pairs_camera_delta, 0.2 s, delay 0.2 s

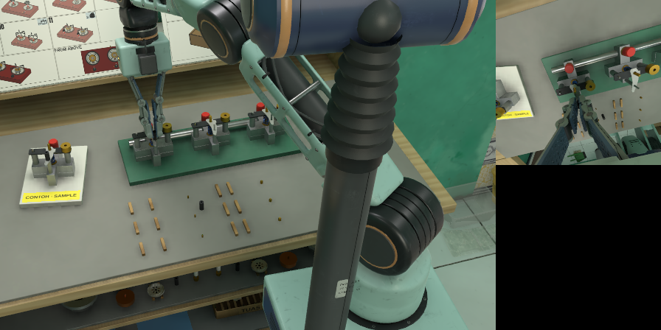R -190 -77 1384, 5 88 47, 95 -19 24, 6. Camera 979, 2 -75 -66

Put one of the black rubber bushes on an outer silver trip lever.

position x=+0 y=+3 z=+3 rotation rx=+0.1 ry=+0.0 rz=+0.0 grip=+1
